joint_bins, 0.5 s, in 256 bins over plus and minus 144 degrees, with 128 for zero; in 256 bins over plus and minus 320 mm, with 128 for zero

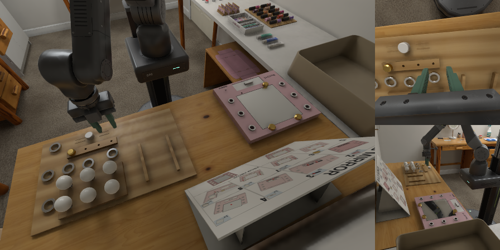R joints 28 43 94 0 44 -27, 444 -273 93, 0 1 -100, 1 100 1, 36. Torso joints 464. Base. Camera 858 -136 553, -56 19 -81, 36 93 -3

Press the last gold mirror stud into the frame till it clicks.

137 135 115 128 134 119 83 128 128 128 128
